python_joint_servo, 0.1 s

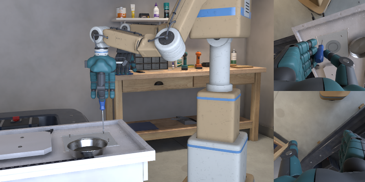R joints 50 12 46 14 -95 -84, 662 -242 236, 0 0 -100, 0 100 0, 156, tips 0 -96 181, 43 93 184, 14 93 184, -14 93 184, -43 93 184. L joints 6 32 99 37 -99 -53, 436 393 186, 6 -7 -100, -50 86 -9, 19, tips 0 26 179, 43 -19 184, 14 -19 184, -14 -19 184, -43 -19 184. Torso joints 736. Camera -326 1503 415, 46 -87 -16, -88 -47 -2
right.servo_j([0.881, 0.205, 0.806, 0.238, -1.661, -1.473])
right.gripper.move(0.156)
right.move_thumb(0.000, -0.096, 0.181)
right.move_index(0.043, 0.093, 0.184)
right.move_middle(0.014, 0.093, 0.184)
right.move_ring(-0.014, 0.093, 0.184)
right.move_little(-0.043, 0.093, 0.184)
left.servo_j([0.106, 0.567, 1.721, 0.645, -1.723, -0.919])
left.gripper.move(0.019)
left.move_thumb(0.000, 0.026, 0.179)
left.move_index(0.043, -0.019, 0.184)
left.move_middle(0.014, -0.019, 0.184)
left.move_ring(-0.014, -0.019, 0.184)
left.move_little(-0.043, -0.019, 0.184)
torso.move(0.736)

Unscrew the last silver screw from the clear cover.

right.servo_j([0.881, 0.205, 0.805, 0.238, -1.661, -1.473])
left.servo_j([0.125, 0.573, 1.686, 0.676, -1.751, -1.406])
left.gripper.move(0.005)
left.move_thumb(0.000, 0.006, 0.171)
left.move_index(0.043, -0.009, 0.180)
left.move_middle(0.014, -0.009, 0.180)
left.move_ring(-0.014, -0.009, 0.180)
left.move_little(-0.043, -0.009, 0.180)
